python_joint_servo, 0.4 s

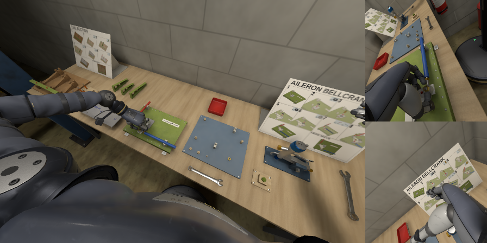R joints -10 58 44 131 -110 75 -81, 461 -383 359, 58 69 -43, 63 -72 -29, 96, tips 15 -12 123, 21 106 124, 4 106 125, -13 107 122, -28 104 102. L joints 67 82 -97 105 120 -51 -84, 372 337 42, -1 0 -100, -4 100 0, 9, tips 18 -30 107, 18 -64 108, 6 -44 74, -10 -40 66, -22 -39 59. Torso joints 761. Base. Head 17 56. Camera 118 21 613, 54 16 -83, 29 -96 0
right.servo_j([-0.178, 1.017, 0.768, 2.280, -1.921, 1.317, -1.415])
right.gripper.move(0.096)
right.move_thumb(0.015, -0.012, 0.123)
right.move_index(0.021, 0.106, 0.124)
right.move_middle(0.004, 0.106, 0.125)
right.move_ring(-0.013, 0.107, 0.122)
right.move_little(-0.028, 0.104, 0.102)
left.servo_j([1.162, 1.423, -1.685, 1.841, 2.093, -0.891, -1.469])
left.gripper.move(0.009)
left.move_thumb(0.018, -0.030, 0.107)
left.move_index(0.018, -0.064, 0.108)
left.move_middle(0.006, -0.044, 0.074)
left.move_ring(-0.010, -0.040, 0.066)
left.move_little(-0.022, -0.039, 0.059)
torso.move(0.761)
base.move(0.000, 0.000, 0.000)
head.move(0.293, 0.972)

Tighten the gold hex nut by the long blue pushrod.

right.servo_j([-0.177, 1.018, 0.766, 2.280, -1.923, 1.316, -1.413])
left.servo_j([1.093, 1.568, -1.707, 2.044, 1.730, -0.461, -0.703])
left.move_ring(-0.010, -0.040, 0.065)
left.move_little(-0.021, -0.039, 0.059)
